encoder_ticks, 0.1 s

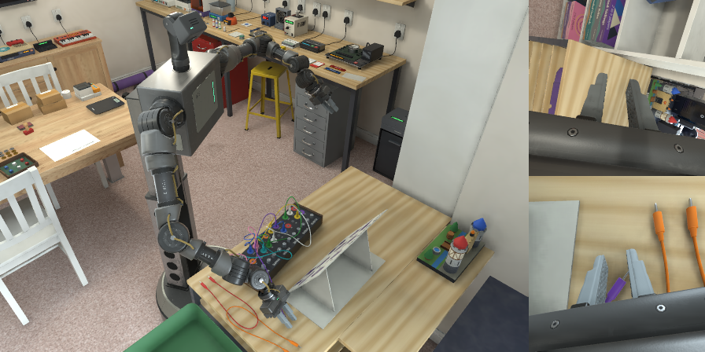R joints 19 39 -34 64 -13 -30 -117, 598 -496 826, 63 -15 -76, -24 -97 0, 24. L joints 69 78 -82 109 -36 -27 -4, 574 500 1126, 71 0 -71, 66 -34 66, 24. Torso joints 924. Base. Camera 755 -1297 2115, -23 75 -62, 96 28 -2
2270,2497,1658,2777,1897,1710,721,24,2834,2936,1118,3286,1634,1745,2003,24,924,0,0,2048

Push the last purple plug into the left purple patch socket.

2196,2522,1653,2880,2017,1686,718,24,2834,2937,1118,3288,1634,1744,2004,24,924,0,0,2048
